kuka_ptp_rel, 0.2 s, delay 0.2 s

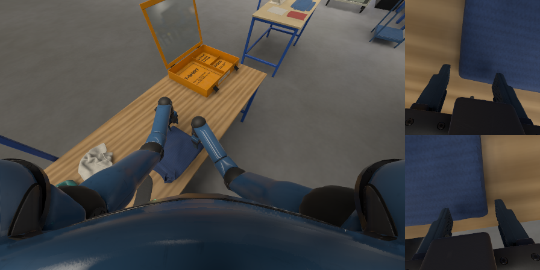R joints -30 20 78 0 -97 -25, 494 21 63, 0 0 -100, 82 -57 0, 65. L joints -1 34 55 0 -89 -125, 629 211 64, 0 0 -100, -82 58 0, 65. Torso joints 747. Base. Head 0 60. Camera 97 0 856, 50 0 -87, 0 -100 0

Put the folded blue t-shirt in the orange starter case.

R: PTP_REL {A1 0.93, A2 0.71, A3 -2.40, A4 1.31, A5 0.89, A6 -0.79}
R: GRIP(60.7)
L: PTP_REL {A1 -0.33, A2 2.05, A3 -4.84, A4 -0.74, A5 1.46, A6 0.37}
L: GRIP(60.7)
